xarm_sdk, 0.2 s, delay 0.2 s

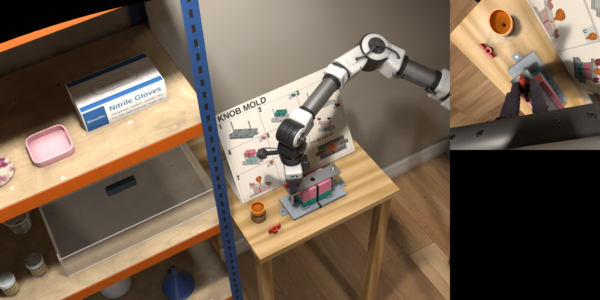R 723 318 116, -1 0 -100, 37 -93 0, 18. Base. Camera 405 1450 1611, 28 -61 -75, -94 -32 -9
arm.set_servo_cartesian([723.1, 317.7, 116.2, -180.0, 0.3, 22.0])
arm.set_gripper_position(139)
base.move(0.0, 0.0, 0.0)

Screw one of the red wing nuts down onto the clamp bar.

arm.set_servo_cartesian([723.1, 317.6, 116.2, -180.0, 0.3, 22.0])
arm.set_gripper_position(386)
base.move(0.1, 0.0, 0.0)
